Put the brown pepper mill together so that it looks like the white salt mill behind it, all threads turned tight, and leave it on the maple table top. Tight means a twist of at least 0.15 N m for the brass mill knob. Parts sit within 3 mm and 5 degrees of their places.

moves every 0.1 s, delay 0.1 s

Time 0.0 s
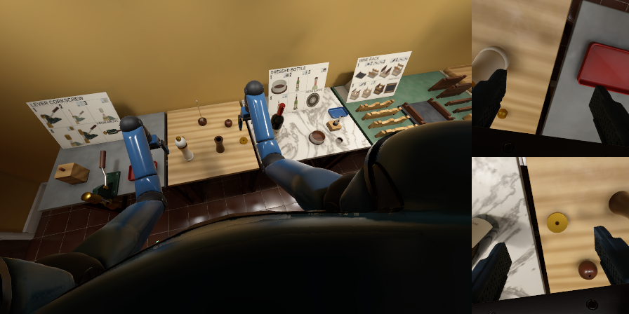C562 R518670385500600500403500474094e536636311 L398680348500600500403500474094e427640276

hold
R497500498502500501500 L502500494503500501500
R493500495506499502500 L506500485506500502500
R488501492510498503500 L510500475510500503500
R483503489513497503500 L514499466514500503500
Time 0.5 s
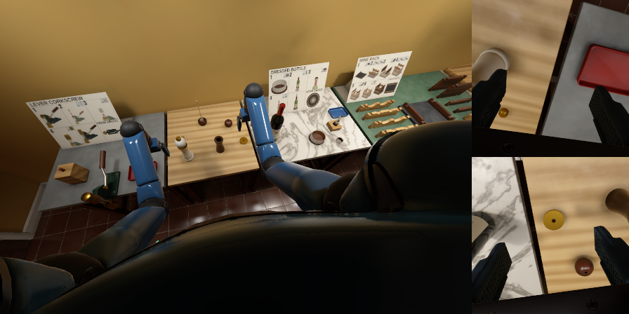C562 R516670384498600506404500473094e536638308 L400681344498600506403500474094e429643270

R481509486515497504500 L516498461517500504500
R480517486516497505500 L516498460517500504500
R480524488516497506500 L516499461516500504500
R480528489516497506500 L515499463516500504500
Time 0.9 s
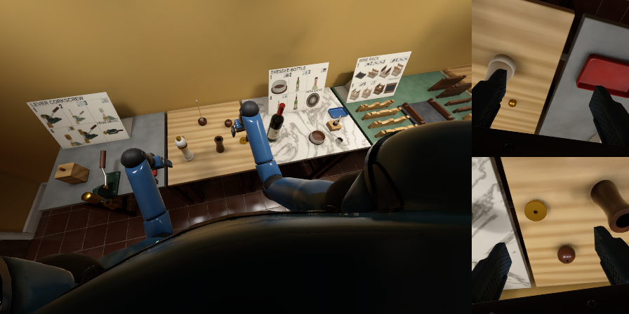C562 R507676379491595529405500469094e537646294 L407680328492595531403500474094e439652245

R480530488516497506500 L512499470514500504500
R480531487516497506500 L509499478510500503500
R479532487516497506500 L506499487505500502500
R479533487515497506500 L502500495502500500500
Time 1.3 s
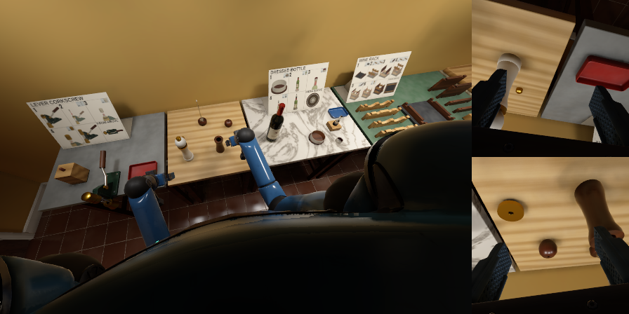C562 R496691373480583552407500464094e543652271 L412679315487587548403500474094e450651218

R480532488515497506500
R481531489515497506500 L499501501500500500500
R484526490512497505500 L500500501
R488518491509498504500
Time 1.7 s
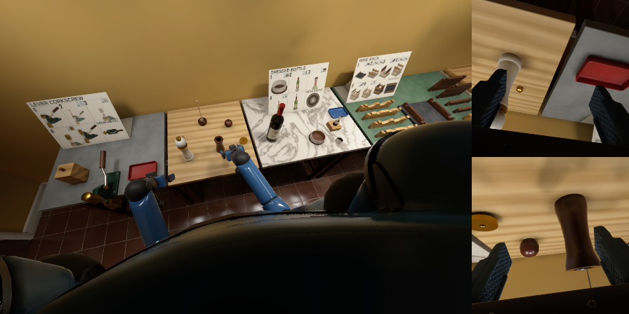C562 R489703368472570566408500460094e547653262 L412679315487587548403500474094e451651217

R493510494505499503500
hold
hold
hold
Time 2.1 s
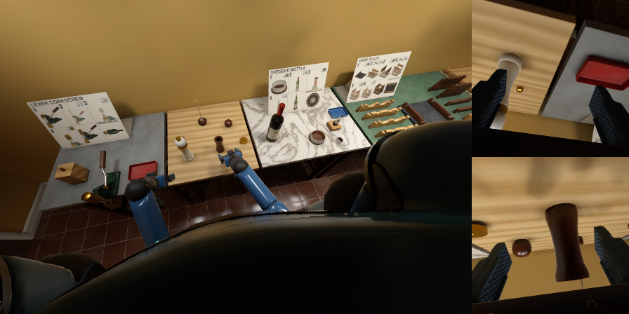C562 R487707366469564570409500459094e548653260 L412679315487587548403500474094e451651217

hold
R499500502501500500477
R494501508503499501500
R487502514506498503500
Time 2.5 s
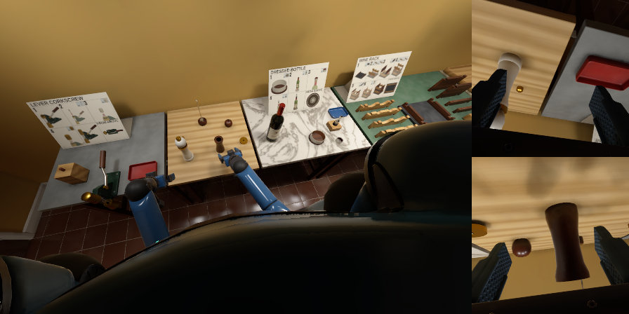C562 R486707367468564570409500459094e548653260 L412679315487587548403500474094e451651217

R481503522509498504500
R477504527510498505500
R479504526507498504500
R484503523504499502500
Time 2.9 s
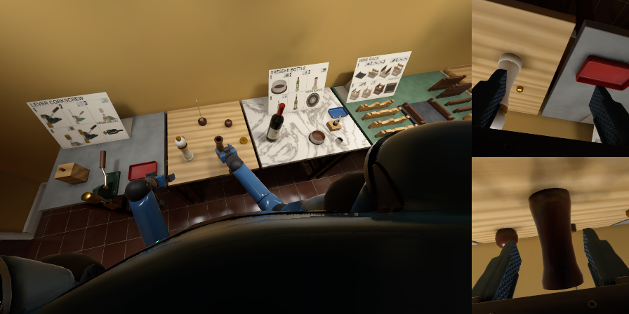C562 R477709378462551577410500456071e541652271 L412679315487587548403500474094e451651217

R488501520
R492500515
R496500508
hold
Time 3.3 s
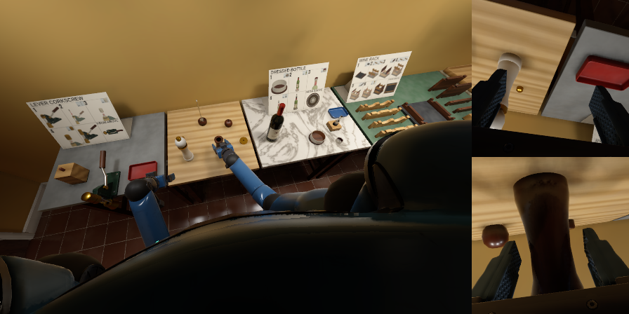C562 R473709385461550578410500456071e537651277 L412679315487587548403500474094e451651217

hold
R500499499500500500460
R500500500500500500460
R500500500500500500460
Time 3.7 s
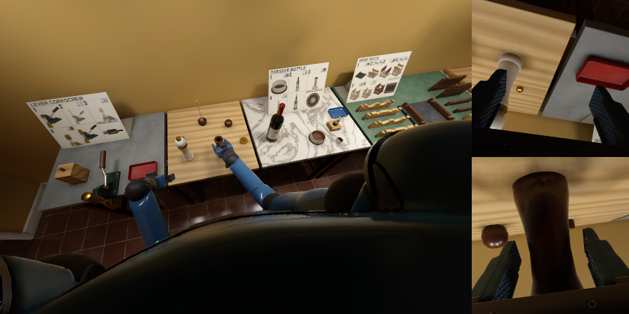C562 R473709385462550578410500456071e536650278 L412679315487587548403500474094e451651217

hold
R500499500500500500460
R500500500500500500490
R500500500500500500490
R501500500500500500490
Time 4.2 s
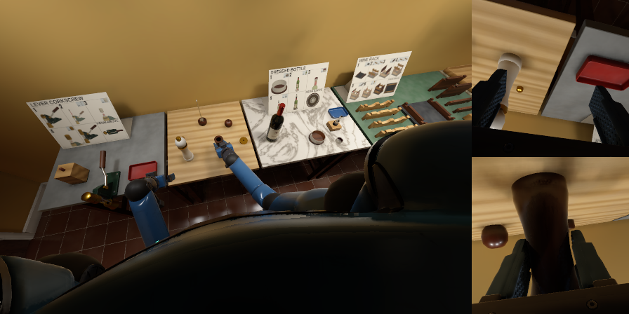C562 R473709385462550578410500456047e536650278 L412679315487587548403500474094e451651217

hold
hold
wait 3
R499487500 L491501506500503500500
R497474500 L481503514500506500500
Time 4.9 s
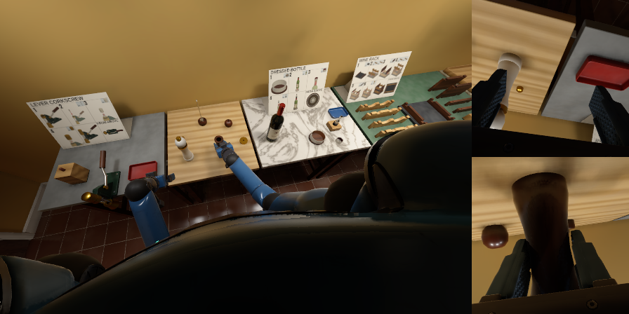C562 R473709385461550578410500456047e536650278 L412679315487587548403500474094e451651217

R490465501500498500500 L473505521500508500500
R483461502500496500500 L466506526500510500500
R483467503500497500500 L464505528500511500500
R487477503500498500500 L466505526500511500500
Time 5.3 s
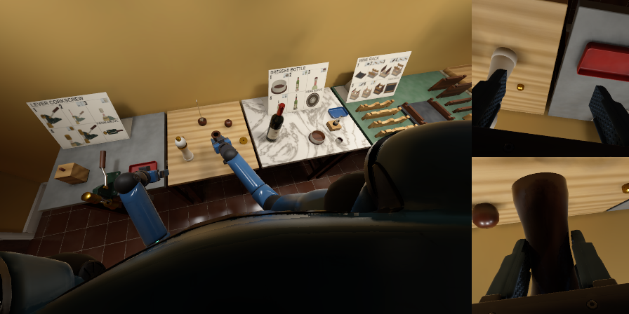C562 R469695386459550576412500453047e537651276 L400681324493587550401500486094e445653230

R493488501 L474504520500508500500
R499496500500499500500 L482502513500505501500
L492500506
hold
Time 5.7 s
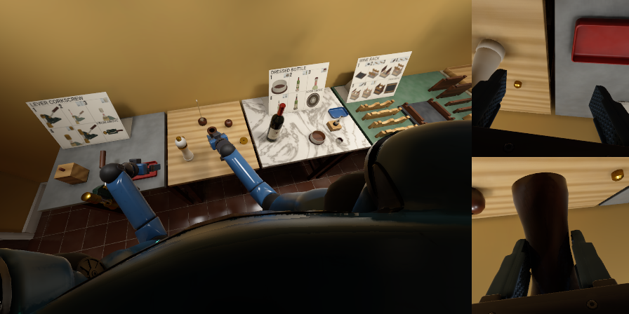C562 R466689386458550575413500451047e537650277 L389684333500587550400500500094e437652242

L501499499500500500500
hold
L499500500
B503501499
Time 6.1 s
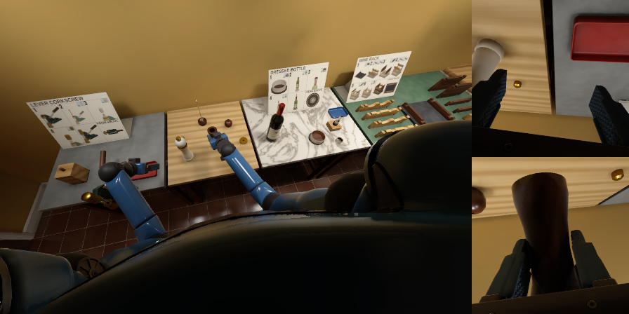C562 R465689386458550575413500451046e536651277 L388683333500587550400500500094e435652243

B508502497
B514504495
B519505493
B523506490
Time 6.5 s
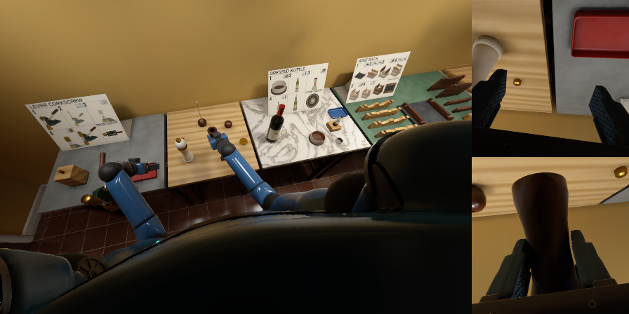C562 R465689387458550575413500451046e536651278 L388683334500587550400500500094e435652244

L499501502 B527507489
B531508488
B533508487
B534509486
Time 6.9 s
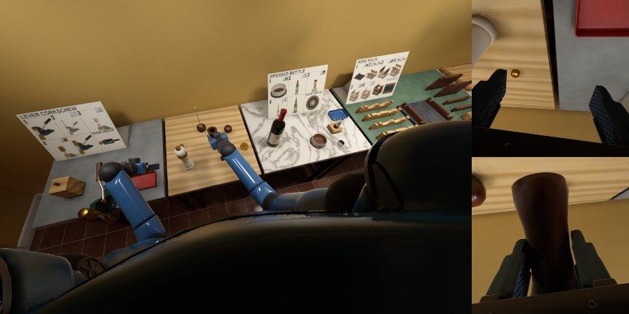C562 R465689386458550575413500451046e536651277 L388683333500587550400500500094e436652243

B535509486
B535509486
B534509487
B532508488
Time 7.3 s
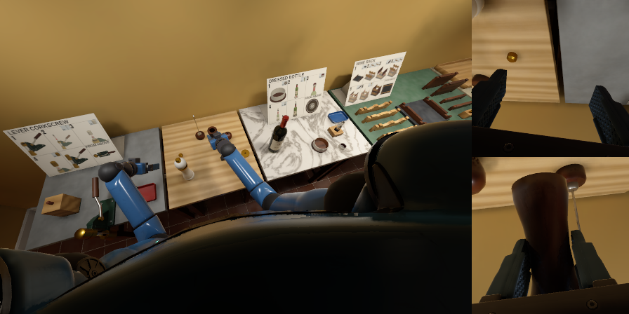C562 R466689386458550575413500451046e536650277 L388683333500587550400500500094e436652243

R500499499 B528507489
B524506490
B520505491
B516504494
